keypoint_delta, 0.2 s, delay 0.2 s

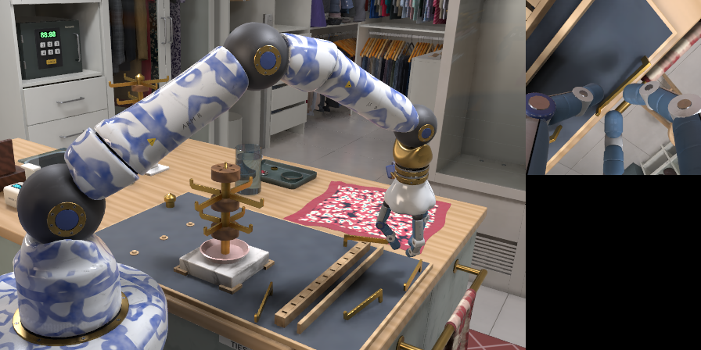R 293 480 973, 10 98 16, 94 -4 -34, 21, tips 0 -19 147, 16 9 146, -16 9 146. Base. Camera 572, 1 34 94, 100 -3 0

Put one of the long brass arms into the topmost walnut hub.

R527532497504497514503500492t500500500i501500500m499500500 B500500500
